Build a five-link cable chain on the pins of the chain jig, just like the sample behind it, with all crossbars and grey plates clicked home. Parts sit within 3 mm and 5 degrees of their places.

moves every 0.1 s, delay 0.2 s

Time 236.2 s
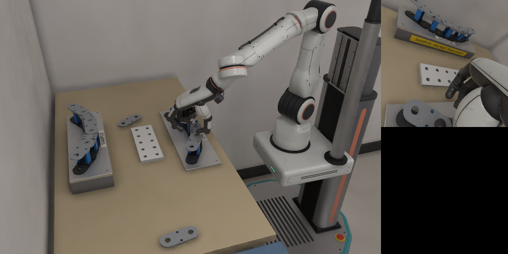C533 R495685521500600499404500530029t523532657i523601658m509562606r486557594l469555584e612599575

R459509537500508501500
R459508537501509501500
R459509538501509501500
R459509538501509502500
R458509538501509502500
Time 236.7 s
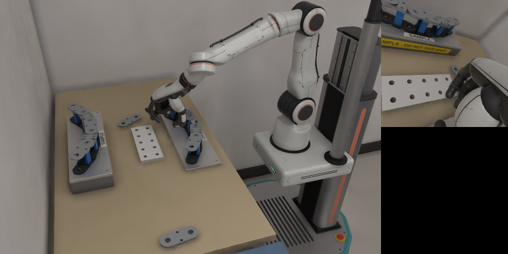C533 R473689541501600499410502544030t523531657i523602658m509562606r486557594l469555584e600598568

R458509538501509502500
R459509537501509502500
R459509537501509502500
R460510536501509502500
R465512532501508502500
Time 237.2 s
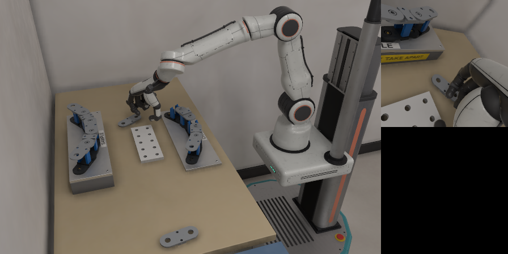C533 R450695561501600498419501559030t523531657i523602658m509562606r486557594l469555584e580602565

R472516526501506501500
R481516517501504502500
R490516509
R497511503
R500505501501500501500
